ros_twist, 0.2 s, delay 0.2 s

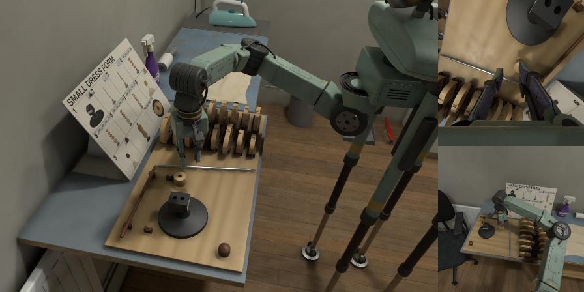R 699 198 121, 0 0 -100, 90 44 0, 30. Base. Camera 590 875 756, 3 -76 -65, -100 -8 4

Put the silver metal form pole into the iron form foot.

twist: {linear: {x: -0.002, y: -0.062, z: -0.017}, angular: {x: 0.00, y: 0.00, z: 1.13}}
gripper: {position: 0.030}
cmd_vel: {linear: {x: 0.000, y: 0.000}, angular: {z: 0.00}}
